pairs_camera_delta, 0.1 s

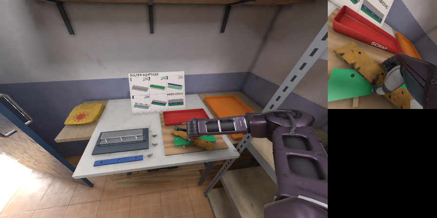R 156 162 632, 0 79 62, 44 -55 71, 58, tips 13 7 105, 17 87 105, 4 67 106, -11 73 102, -23 69 93. Base. Camera 557, 0 -78 -62

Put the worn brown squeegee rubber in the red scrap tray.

position x=+0 y=+0 z=+0 grip=-16 thumb thumb_x=+1 thumb_y=+15 thumb_z=-1 index index_x=+0 index_y=-8 index_z=+2 middle middle_x=+0 middle_y=-4 middle_z=-1 ring ring_x=+0 ring_y=-2 ring_z=+0 little little_x=-1 little_y=+7 little_z=-2 | base forward=+0 left=+0 turn_left=+0.0
